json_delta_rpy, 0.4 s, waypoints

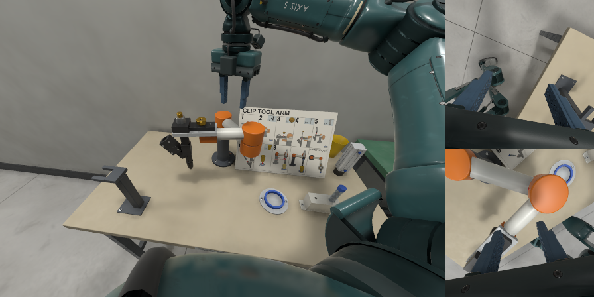R 472 -211 393, 0 0 -100, -81 -59 0, 49. L 350 380 295, 0 -1 -100, 94 -33 1, 78. Base. Head -22 41. Camera 108 -32 566, 70 -28 -65, -37 -93 0

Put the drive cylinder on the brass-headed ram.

{"right": {"position": {"x": -35.7, "y": -132.9, "z": -35.6}, "rotation": {"roll": 0.0, "pitch": 0.4, "yaw": 4.7}, "grip": 0.69}, "left": {"rotation": {"roll": 0.1, "pitch": 0.0, "yaw": 0.0}}, "base": {"forward": -0.1, "left": 0.0, "turn_left": 0.0}}
